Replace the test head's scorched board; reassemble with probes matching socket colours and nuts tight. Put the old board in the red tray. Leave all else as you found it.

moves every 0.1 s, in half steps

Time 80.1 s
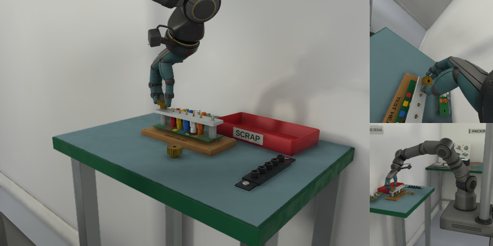C516 R490531411500600499456500590027t513519605i521558606m505558605e445470344

R501500497500628500500t500496500i500505500
R504502498499630498500t500498500m500503500
R502500499499630498500e380526488
R503496501501630497500
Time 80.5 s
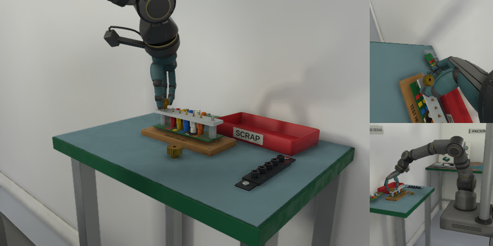C516 R490532411499600499531502595034t513516605i521562606m505562605e430467336

R501494502503628496500e359606550
R501494502503628496500
R501496502501630497500
R501498502499630498500
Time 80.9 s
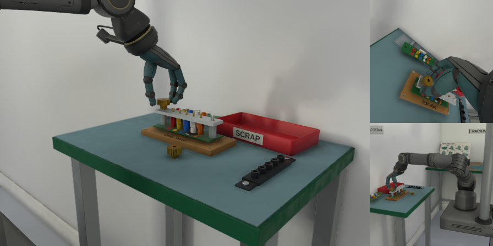C516 R490531411499600500587501549034t513516605i521562606m505562605e409486345

R503502501499632498500e497598566
R503504501500632500500i499500500e534552559
R504502498500630500500e562524556
R504500498500626500500e581510556
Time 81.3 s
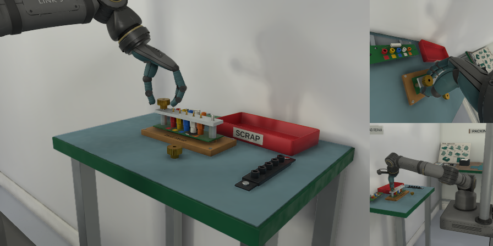C516 R490532411499600500597501476034t513516605i520562606m505562605e412499356

R504498498499616498500e591508553
R504496498499582498500
R502498499
hold
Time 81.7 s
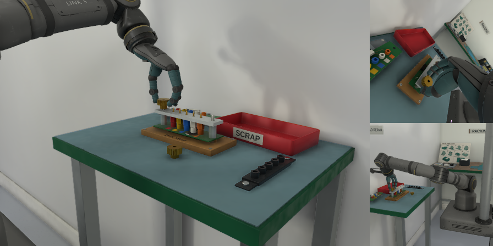C516 R490531411500600500577500436034t513516605i520562606m505562605e424500363

hold
hold
Rt500504500i500495500m500497500
Rt500506500i500493500m500495500
Ri500493500m500495500
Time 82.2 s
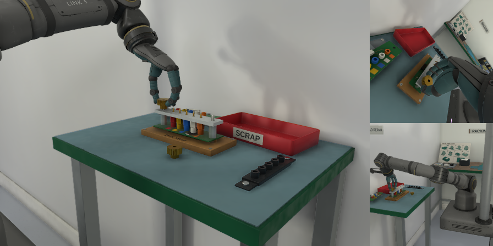C516 R490531411500600500577500436025t513520605i520557606m505559605e424500363

Rt500505500i500493500m500495500
Rt500502500i500493499m500495500
Rt499500500i500498499m500495500
Rt500502499i500496499m500499500
Rt500508498i499494499m500498499
Rt501513497i499492498m500496498
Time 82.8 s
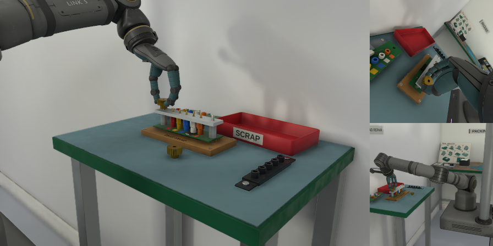C516 R490531411500600500577500436020t513522605i521554606m505555606e424500363

Rt501511497
R502498499500494500500
R502498499502464499500
R502498499503426501500
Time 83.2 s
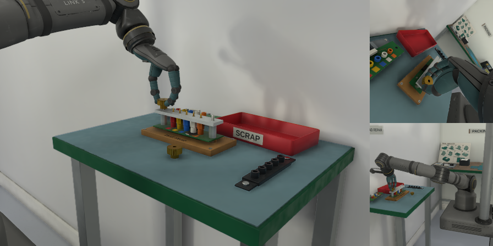C516 R490531411500600500583500445019t513522604i521553606m505554605e423500362

R502498499501390502500
R502498499500372500500
R502498499499364498500t501512497i498492498m500495498
R501498497501360497500t501514497m500494498
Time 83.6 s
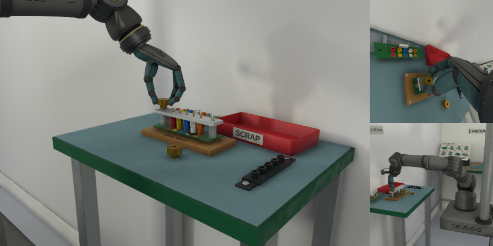C516 R490531412499600500599501514019t513522604i520553606m505554605e412489350

R501500497502360499500t502514496i498491497
R501502497500362500500
R502504499500368500500m500494497
R500500500502382499500
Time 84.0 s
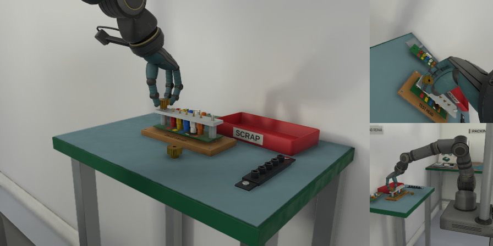C516 R490532411499600499560501580018t514523604i520553606m505554605e426466332

R500494500502418499500
R500490500
R502490499
R502490499t500512498i499491498m500496499
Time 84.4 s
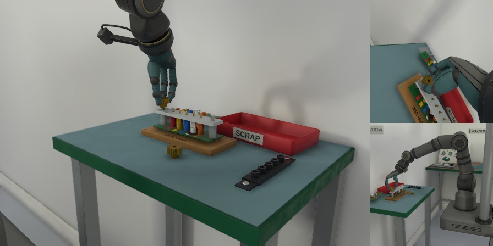C516 R490530411500600500536500593019t514523604i520553606m505554605e440461325

R504492498t500510498i499493498
hold
hold
hold
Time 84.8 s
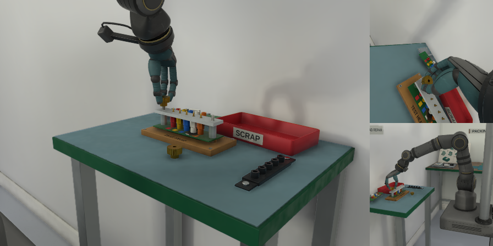C516 R490530411500600500536500593019t513522605i521553606m506554605e440460324

R502490499
R501480497
R494470487
R487472473500502500500
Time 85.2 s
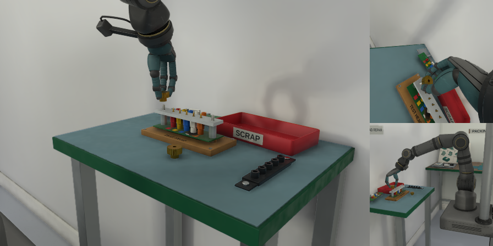C516 R489527410500600500536500593019t513522605i521553606m506554605e440460323

R479494457500506500500
R474520448500508500500
R471538443500508500500
R469552437501508502500
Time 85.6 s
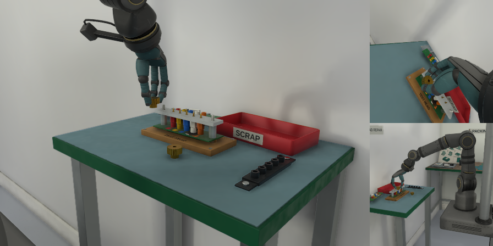C516 R485530402500600500540500592019t513522605i521553606m506554605e437459315

R467564434501508502500
R472572444500508500500
R483570462
R493554481
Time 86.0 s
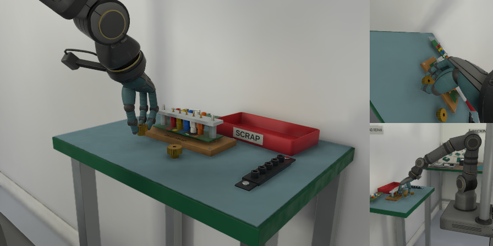C516 R480542393500600500544500590019t513522605i521553606m506554605e430460311

R498536492
R499518498
hold
hold
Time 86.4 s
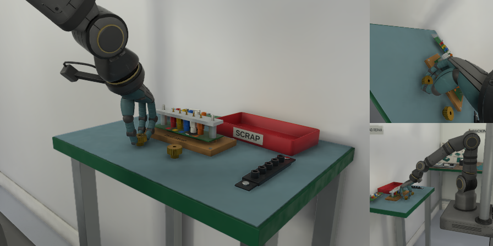C516 R480545393500600500544500590019t513522605i521553606m506554605e433459312

hold
R502500499t501508498i499494499m500497499
R502502499t500503499i499498499m500499499
Rt500499500i500501500m500501500
R503498501t500499500
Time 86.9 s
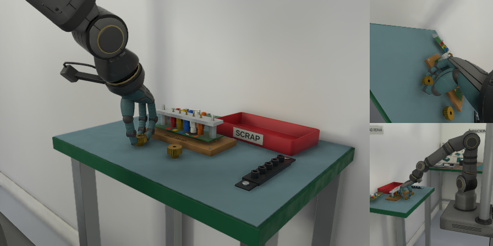C516 R480545393500600500544500590021t513521605i521554606m506555605e433459312

R503486501t500498500i500502500m500502500
R503474501t500498500i500502500m500503500e475504499
R505458502501502502500t500495500i500506500m500505500
R515450504500506500500t500491499i500512499m500510500
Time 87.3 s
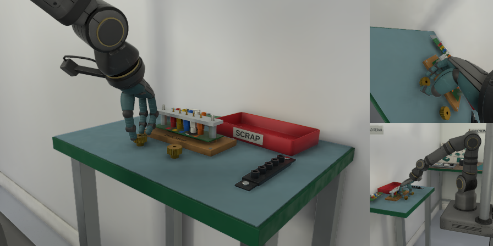C516 R480542393500600500544500590027t513518605i521557606m506558605e430460312

R535448512500512500500t500493500i499510499
R556450519500518500500t500496500
R579448528500526500500
R590448533500530500500
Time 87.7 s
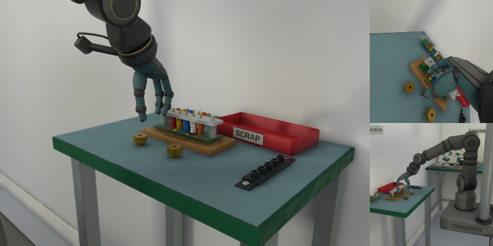C516 R488533395500600500552500585043t513512605i520567605m506566605e430460315

R588466532500530500500e537502551
R574490528500526500500
R551522517502518499500
R529540510
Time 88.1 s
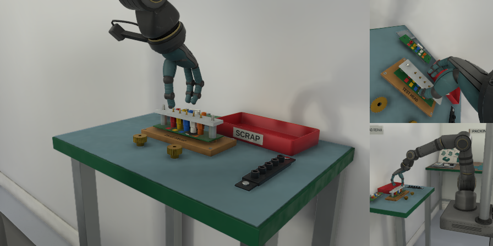C516 R500530400500600500565500576043t513511605i520567605m506567605e435461323

R513544503
R504534500
R502520499500500500500
R502508499
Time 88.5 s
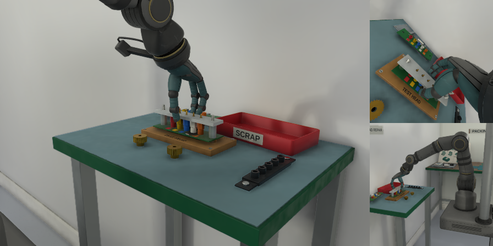C516 R502536401500600501566500575043t513511605i520567605m506567605e437461325

hold
hold
Rt500504500i500498500m500498500
Rt500506500i500495500m500495500
hold
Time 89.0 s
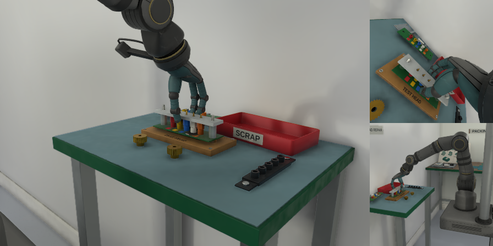C516 R502536401500600500566500575036t513515605i520564605m506564605e437461325

Rt500505500i500495500m500495500
Rt500504500i500496500m500495500
Rt500504500i500496500m500495500
Rt500504500i500496500m500495500
Rt500499500i500496500m500501500
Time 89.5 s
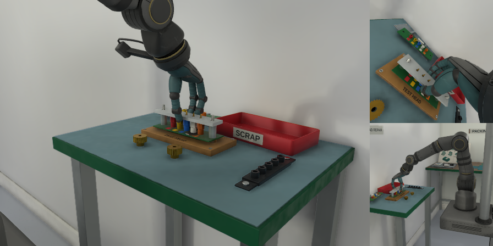C516 R502536401500600500566500575028t513518605i520559605m506559606e437461325

Rt500504499i500499500m500499499
Rt500509498i500498500m500496499
Rt501514497i499496499m499494498
Ri499495499m499494498
Rt501513497i499494498m500493498
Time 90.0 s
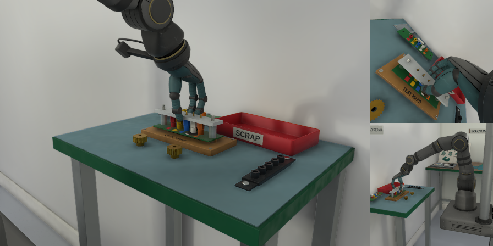C516 R502536401500600500566500575026t513521604i520559605m505559605e437461325

R502494499
R502486499m500493498
R503478501
R500474500
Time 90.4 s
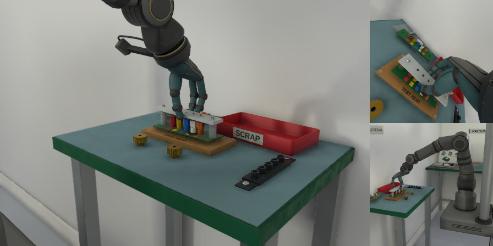C516 R502535401500600500566500575026t513520604i520558605m506558605e437461325

R500468500
R497464495
R489462483
R476468470
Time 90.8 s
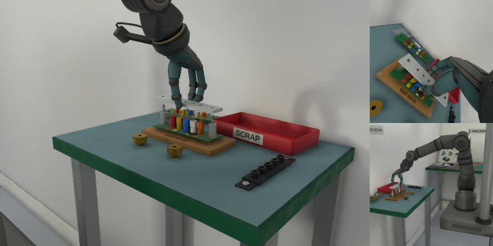C516 R501529400500600500566500575026t513520604i520558605m505558605e435461323

R460494451
R447526439
R446552436
R451566442
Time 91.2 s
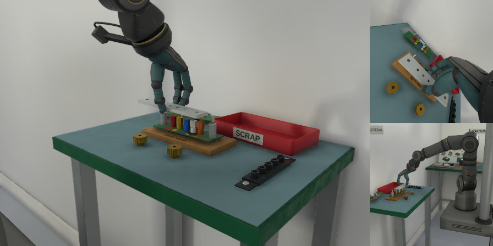C516 R493531391500600501566499576026t513520605i520558605m505558605e426461316

R465566457
R479560472
R491544487
R497528495
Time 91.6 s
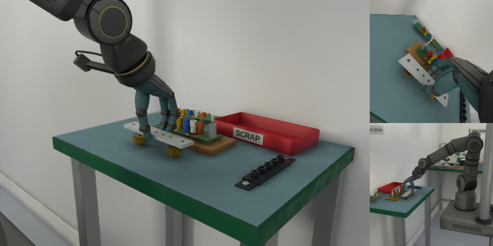C516 R489542385500600501566500575026t513520605i520558605m505558605e424462312

R500514500
hold
hold
R502500499
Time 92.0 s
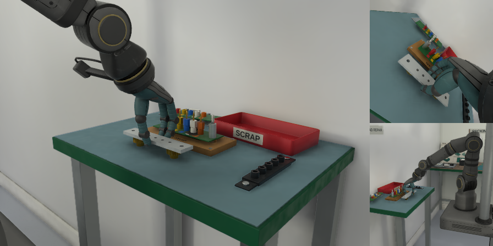C516 R488543385500600500566500575026t513520605i520558605m505558605e425461313

hold
hold
hold
hold
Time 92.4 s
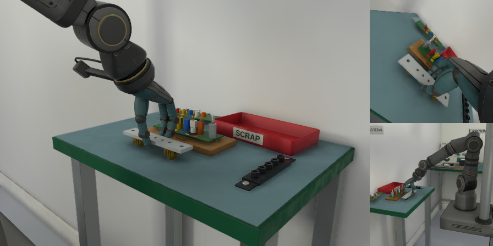C516 R488543385500600500566500575026t513520605i520558605m505558605e425461313

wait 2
Rt500507499i500497500m500496499
R503502501t500501500i500499500m500499500
Rt500499500i500501500m500501500
R501500502t500499500i500502500m500502500
R500490500t500499500i500503500m500503500
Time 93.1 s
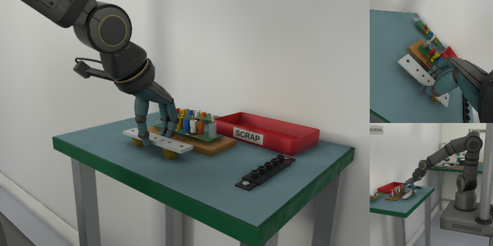C516 R488543385500600500566500575029t513518605i520560605m506559605e425461313

R500478500t500498500i500503500m500503500
R502470499t500494500i500506500m500506500
R502468499
R502478499i500503500
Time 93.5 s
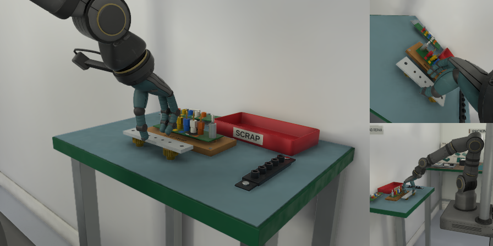C516 R488539385500600500566500575039t513514605i520565605m506565605e423462312

hold
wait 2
Ri500501500
Rt500497500i499504501m499497498
Rt500490501i497511502m499483490
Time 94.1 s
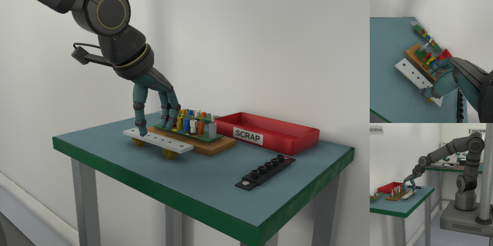C516 R488538385500600500566500575042t513512605i520567605m505566605e422462312

Rt500483500i495518500m499472473
Rt500481498i494517497m500477465
Rm501488472
Rt500493498m501497484
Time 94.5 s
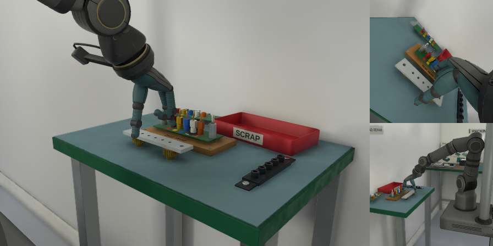C516 R488538385500600500566500575056t512492604i514585605m505537570e422462312

Rm500499493
hold
hold
Rm500500499
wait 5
R502494504500498500500t500508501i500497500
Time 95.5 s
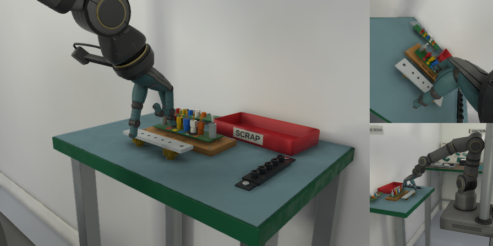C516 R488538385500600500566500575059t513490603i513585605m505536562e422462312

R504490507500496500500t500514501i500491500
R507480514500490500500t500515501i500490500
R509472522500484500500t500513500i500493499e521492503
R512462530500480500500t500513500i500492499e529490504
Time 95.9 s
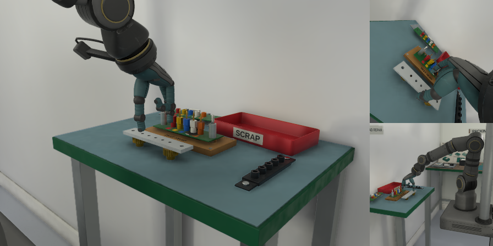C516 R489535387500600500562500579037t513505604i513574606m505536562e424462312

R512458534500478500500t500513500i500489500e536488505
R513462536501476502500t500512500i500488500e544488503
R513468536501474502500t500505500i500491500
R514478538500474500500i500496499
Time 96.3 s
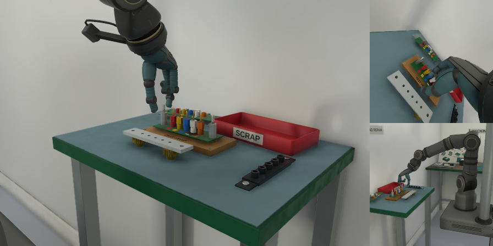C516 R491529393500600500551500586018t513519604i513562606m505536562e431460312

R514486538500474500500t500499500i500498500
R514492538502474499500
R512496537502474499500t500504499i500495499m500500499
R512500537502474499500t500502500i499498500m501500500
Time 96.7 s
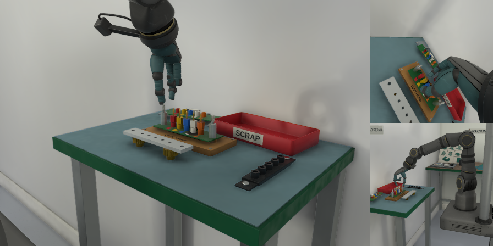C516 R493527399500600500537500593017t513519604i513559605m505536562e442458313

R512504537500476500500t500502500i500498500
R512514534500478500500t501506499i501495499m500500499
R511522530500480500500t500501500i500499500m499500500
R507532523500484500500t500504499i500496499
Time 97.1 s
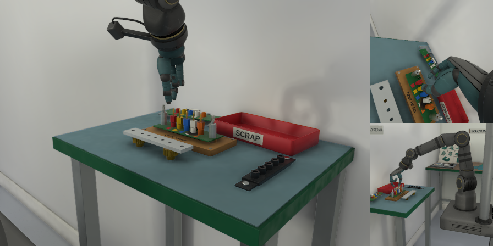C516 R494528404500600500525500597011t513523604i513555605m506536561e455458313

R505538515t499498501i499503501m500500501
R504538507i500502501
R502536504501498502500t500498501
R500528500
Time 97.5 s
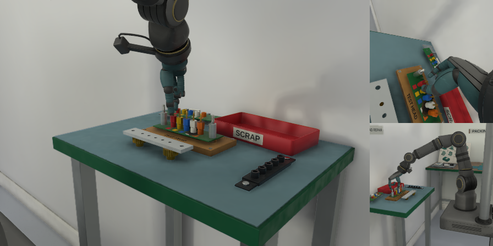C516 R495535407500600500520500598013t512521605i513557606m505536562e462460314

R502522499
R502516499
R502512499
hold
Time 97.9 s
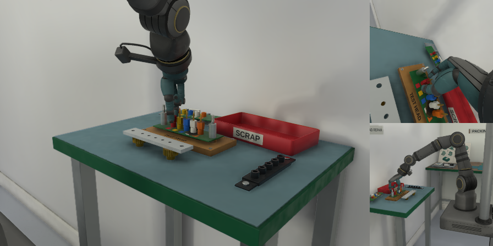C516 R495539407499600500519500598013t513521605i513557606m505536562e464461315

hold
hold
Rt500504500i499496500
Rt500506500i500494500
Rt500506500i500493500
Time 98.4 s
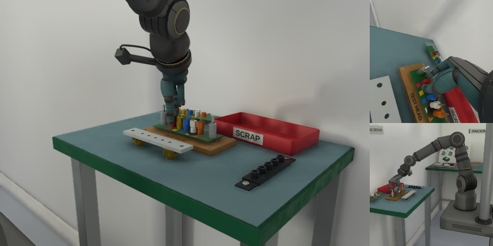C516 R495539407499600500519500598009t513524605i513554606m505536562e464461315

Rt500506500i501493500
Rt500505500i501493500
Rt500502499i500496499
Rt501505498i501494497
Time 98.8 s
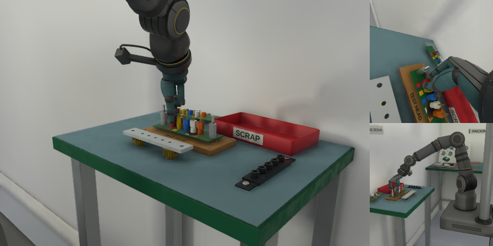C516 R495539407499600500519500598003t513528605i513549607m505536562e464461315

Rt501509497i502490496m500500498
Rt501513496i502489496m500500497
R500496500t501512496
R500490500m500500497
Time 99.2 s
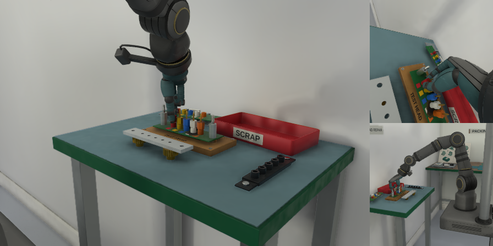C516 R495539407499600500519500598001t513529605i514548605m505536560e464461315

R503486501
R503486501m500500497
R503486501
R502486499
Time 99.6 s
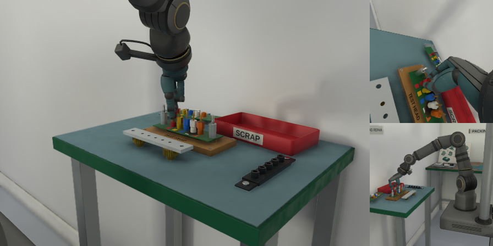C516 R495537407499600500519500598001t513529604i514549606m505537557e463460314

Rm500500497
hold
hold
hold
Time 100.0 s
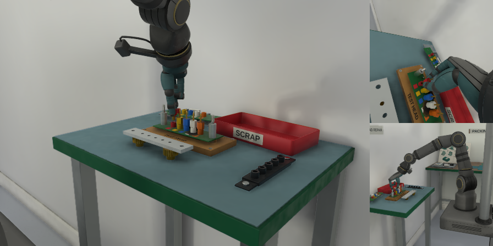C516 R495536407499600500519500598001t513529604i514549606m505537554e463460314

R500486500m500501499
R502470499
R510448493500496500500
R522434482500492500500
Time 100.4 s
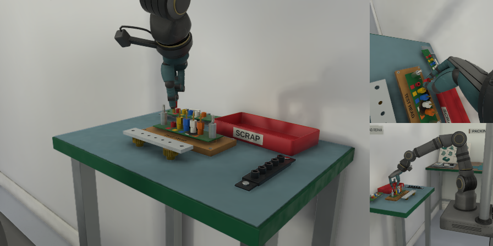C516 R496530406500600500518500598002t513529604i514549606m505538553e461460314

R547436463502486499500
R567452446502478499500
R585486433500472500500
R597514425500468500500e568514471
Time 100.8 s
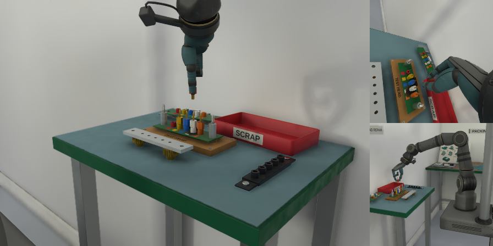C516 R507523397500600501506499600002t513529604i514549606m505538553e460459311

R601536421499468498500e587524463
R603544420501466497500e594532460
R603548420499466498500
R601550421500466500500
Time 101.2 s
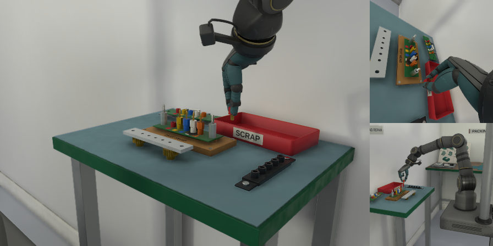C516 R524531384501600501486499599002t513529604i514549606m505538553e475464305

R596548423500468500500
R590544429500472500500
R571536445499478498500
R548526463499484498500
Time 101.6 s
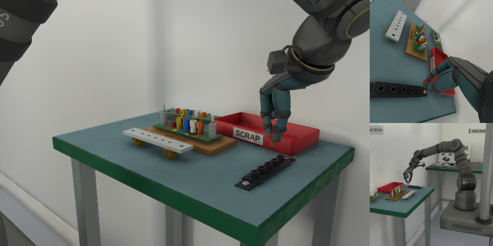C516 R538538372501600501470499596002t513529604i514549606m505538553e488473300

R526514480
hold
hold
R500500500
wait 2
